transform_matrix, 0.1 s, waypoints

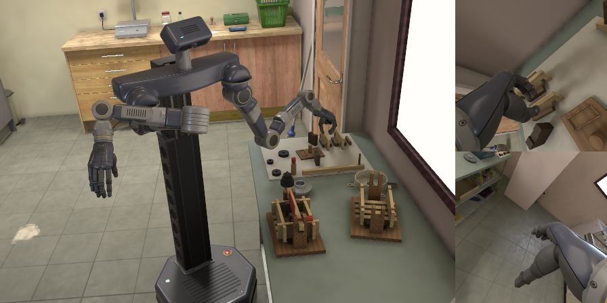R 322 -439 1151, 0 0 -100, 85 -53 0, 96, tips 15 -12 123, 21 106 124, 4 106 125, -13 107 122, -28 104 102. L 81 733 881, -11 6 -99, -46 -89 0, 20, tips 15 -29 125, 24 -64 126, 6 -64 125, -10 -40 66, -22 -39 59. Base. Camera 1590 -725 1908, -76 44 -48, 53 85 -7
right matrix: 0.530 0.848 0.003 0.322 0.848 -0.530 -0.001 -0.439 0.001 0.003 -1.000 1.151; gripper: 0.096; thumb: 0.015 -0.012 0.123; index: 0.021 0.106 0.124; middle: 0.004 0.106 0.125; ring: -0.013 0.107 0.122; little: -0.028 0.104 0.102
left matrix: 0.882 -0.459 -0.111 0.081 -0.455 -0.889 0.056 0.733 -0.124 0.001 -0.992 0.881; gripper: 0.020; thumb: 0.015 -0.029 0.125; index: 0.024 -0.064 0.126; middle: 0.006 -0.064 0.125; ring: -0.010 -0.040 0.066; little: -0.022 -0.039 0.059
base: 0.000 0.000 0.000

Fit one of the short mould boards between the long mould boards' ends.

right matrix: 0.520 0.854 0.003 0.322 0.854 -0.520 0.001 -0.440 0.003 0.002 -1.000 1.150
left matrix: 0.882 -0.459 -0.111 0.081 -0.455 -0.889 0.056 0.732 -0.124 0.002 -0.992 0.869; gripper: 0.023; thumb: 0.015 -0.028 0.125; index: 0.024 -0.066 0.126; middle: 0.006 -0.066 0.125
